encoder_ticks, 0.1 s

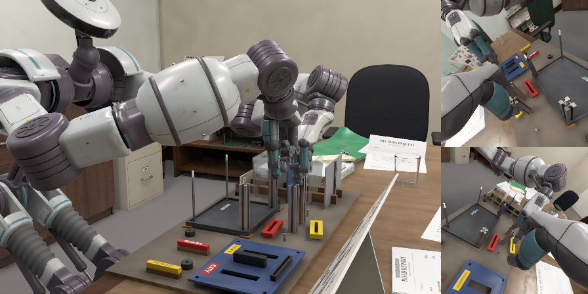R joints 114 38 -59 80 105 -87 -49, 826 -150 947, 0 0 -100, 1 100 0, 17, tips 21 32 153, 23 84 155, 9 54 93. L joints 107 26 -56 78 94 -84 -45, 829 11 882, 0 -1 -100, 3 100 -1, 4, tips 21 -40 153, 24 -75 155, 9 -54 87. Torso joints 280. Base. Camera 1177 -1154 1223, -43 88 -21, 90 44 -1
3348,2484,1371,2953,3239,1063,1494,17,21,32,153,23,84,155,9,54,93,3270,2339,1413,2940,3115,1091,1540,4,21,-40,153,24,-75,155,9,-54,87,280,0,0,2048

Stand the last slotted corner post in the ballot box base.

3347,2484,1371,2954,3239,1063,1494,17,21,32,153,23,84,154,9,54,93,3293,2341,1409,2942,3129,1084,1558,0,23,-52,149,26,-63,151,9,-54,83,280,0,0,2048
